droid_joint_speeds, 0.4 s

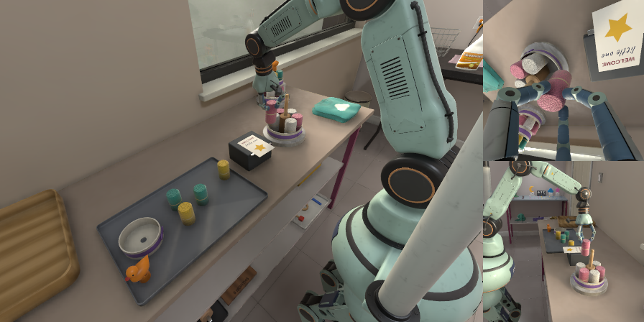R joints 8 22 92 -15 58 -40, 518 -130 201, 4 -24 -97, 77 62 -12, 30, tips 0 -31 146, 6 3 144, -27 15 146. Torso joints 311. Base. Camera 9 504 595, 56 -52 -64, -71 -71 -5

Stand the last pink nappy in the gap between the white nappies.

[0.20, 0.07, -0.12, 0.00, 0.06, -0.01, 0.89, 0.000, 0.000, 0.000, 0.000, 0.000, 0.000, 0.000, 0.000, 0.000, 0.000, 0.000, 0.000, 0.000]
